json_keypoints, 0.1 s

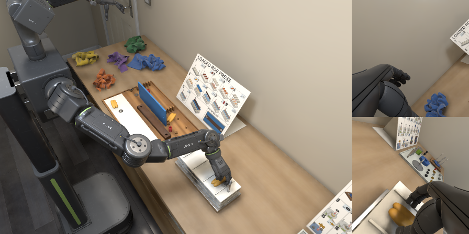R 505 -613 113, 0 -1 -100, 7 -100 1, 43, tips 13 12 105, 20 68 106, 5 68 106, -8 35 49, -18 34 44. L 512 345 452, 20 -2 -98, -98 9 -20, 81, tips 13 10 103, 18 -89 104, 3 -90 105, -11 -90 102, -24 -88 86. Base. Camera 10 -1002 1082, 39 58 -71, 83 -55 0
{"right": {"points": [505.1, -612.6, 232.7, 502.5, -581.9, 112.5, 506.8, -644.9, 112.9], "thumb": [12.6, 12.0, 104.8], "index": [20.0, 67.7, 105.6], "middle": [5.4, 67.8, 105.5], "ring": [-8.1, 35.0, 49.4], "little": [-18.1, 34.4, 44.1]}, "left": {"points": [488.5, 347.7, 569.8, 462.8, 349.8, 442.3, 561.0, 340.3, 462.0], "thumb": [12.6, 10.3, 103.3], "index": [17.7, -89.0, 104.3], "middle": [3.3, -89.5, 105.2], "ring": [-10.5, -90.1, 102.1], "little": [-23.7, -87.9, 85.7]}, "base": [0.0, 0.0, 0.000]}

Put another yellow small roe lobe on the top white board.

{"right": {"points": [514.7, -588.3, 263.1, 505.6, -560.1, 141.9, 522.1, -626.2, 144.5], "thumb": [12.7, 8.7, 104.7], "index": [20.0, 70.2, 105.6], "middle": [5.4, 69.9, 105.5], "ring": [-8.1, 34.5, 52.0], "little": [-18.0, 34.3, 46.5]}, "left": {"points": [488.0, 347.9, 569.9, 462.5, 350.0, 442.3, 560.6, 340.5, 462.2]}}
